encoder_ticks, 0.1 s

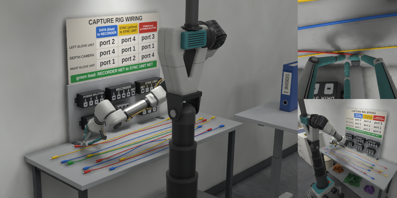R joints 43 9 -95 84 2 -80 41, 576 78 15, 64 -9 -77, 50 80 32, 13, tips 0 -13 199, 10 7 200, -12 6 199. Torso joints 486. Base. Camera -1193 1428 843, 68 -69 -26, -71 -70 1
2532,2155,965,3007,2074,1138,2512,13,0,-13,199,10,7,200,-12,6,199,486,0,0,2048

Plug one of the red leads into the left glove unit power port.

2535,2156,969,3015,2078,1130,2508,14,0,-14,200,14,5,200,-12,5,199,486,0,0,2048
